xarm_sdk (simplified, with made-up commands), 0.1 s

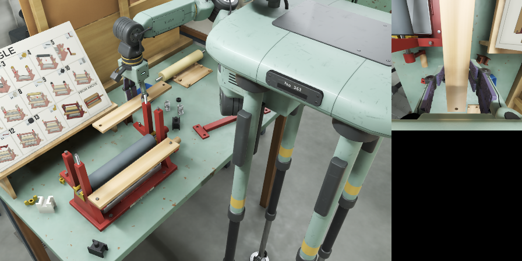R 536 129 168, 0 -1 -100, 100 1 0, 51. Base. Camera -256 751 928, 48 -56 -67, -76 -66 0
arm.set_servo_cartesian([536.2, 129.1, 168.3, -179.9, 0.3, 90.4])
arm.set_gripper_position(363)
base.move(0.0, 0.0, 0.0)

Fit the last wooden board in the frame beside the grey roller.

arm.set_servo_cartesian([532.8, 180.3, 171.3, -179.9, -0.2, 90.4])
arm.set_gripper_position(296)
base.move(-0.1, 0.0, 0.0)
